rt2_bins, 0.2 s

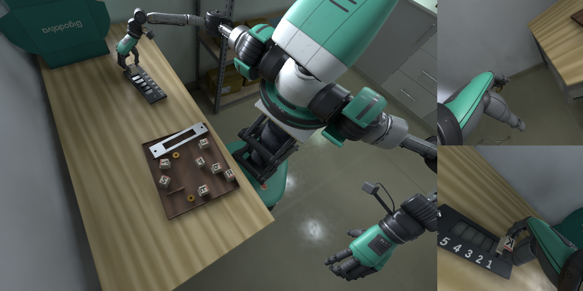R 383 -676 86, 1 1 -100, 100 -5 1, 26, tips 15 27 124, 23 68 125, 6 68 125, -10 43 56, -22 42 51. L 383 416 176, 0 -1 -100, -100 1 0, 96, tips 15 12 123, 21 -106 124, 4 -106 125, -13 -107 122, -28 -104 102. Base. Camera 697 163 786, -40 -30 -86, -72 69 9

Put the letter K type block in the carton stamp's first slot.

0 127 129 125 128 128 128 224 128 128 128 128 128 128 128 128 128 128 128 128 128 128 128 128 128 128 128 128 128 0 128 128 128 128 128 128 128 128 128 128 128 128 128 128 128 128 128 128
